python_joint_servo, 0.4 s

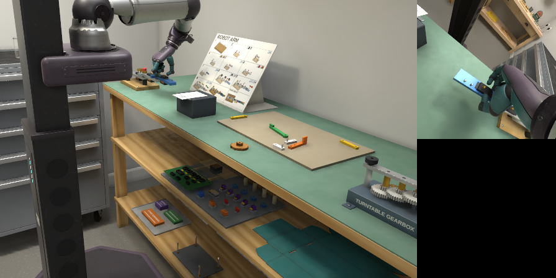R joints -10 86 68 56 -45 90 -126, 464 349 940, 7 5 -100, -100 -5 -7, 14, tips 17 26 106, 17 67 108, 6 43 73, -10 39 64, -21 39 58. Torso joints 816. Base. Camera -300 -1165 1301, 52 78 -36, 84 -54 4
arm.servo_j([-0.173, 1.509, 1.183, 0.970, -0.788, 1.574, -2.191])
arm.gripper.move(0.014)
arm.move_thumb(0.017, 0.026, 0.106)
arm.move_index(0.017, 0.067, 0.108)
arm.move_middle(0.006, 0.043, 0.073)
arm.move_ring(-0.010, 0.039, 0.064)
arm.move_little(-0.021, 0.039, 0.058)
torso.move(0.816)
base.move(0.000, 0.000, 0.000)

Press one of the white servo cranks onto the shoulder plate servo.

arm.servo_j([-0.158, 1.408, 1.217, 0.966, -0.707, 1.701, -2.155])
arm.move_thumb(0.017, 0.027, 0.106)
arm.move_ring(-0.010, 0.040, 0.066)
arm.move_little(-0.021, 0.039, 0.059)
